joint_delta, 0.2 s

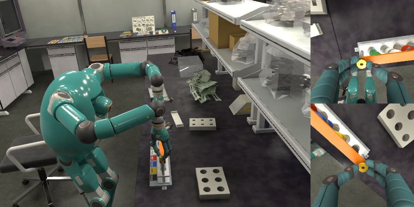R joints 78 64 -52 81 85 -99 63, 540 -323 972, 0 0 -100, 86 -51 0, 14, tips 0 -16 145, 12 15 146, -12 16 146. L joints 97 36 -69 89 -89 93 -17, 474 21 971, 0 0 -100, 0 -100 0, 16, tips 0 18 145, 12 -15 147, -12 -16 147. Torso joints 470. Base. Camera 764 -1328 1702, -20 89 -42, 98 19 -8

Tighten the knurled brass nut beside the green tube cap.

R500498499493499500769486t500509497i500495498m500493498 L499499501500500501230485t500490496i500507497m500508497 B500500500
